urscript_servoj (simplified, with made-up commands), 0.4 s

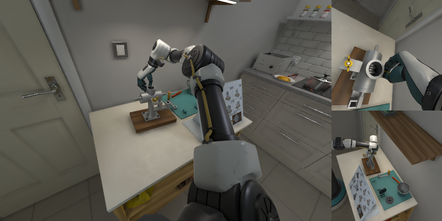R joints -45 132 44 -1 72 88, 551 -512 210, -8 -17 -98, 64 75 -18, 7, tips 15 38 125, 21 59 125, 4 62 125, -13 54 122, -28 53 109. Torso joints 260. Base. Head -52 34. Camera 101 -75 549, 45 -65 -62, -78 -62 8
servoj([-0.7824, 2.3052, 0.7656, -0.0200, 1.2600, 1.5413])
rq_move(236)
set_thumb([0.015, 0.038, 0.125])
set_index([0.021, 0.059, 0.125])
set_middle([0.004, 0.062, 0.125])
set_ring([-0.013, 0.054, 0.122])
set_little([-0.028, 0.053, 0.109])
set_torso([0.260])
set_base([0.000, 0.000, 0.0000])
set_head([-0.9009, 0.5987])

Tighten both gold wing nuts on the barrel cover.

servoj([-0.7513, 2.2989, 0.8106, -0.0521, 1.1992, 1.6346])
rq_move(255)
set_thumb([0.016, 0.048, 0.121])
set_index([0.021, 0.052, 0.124])
set_middle([0.004, 0.058, 0.124])
set_ring([-0.013, 0.053, 0.121])
set_little([-0.027, 0.056, 0.109])
set_base([0.000, 0.000, 0.0002])
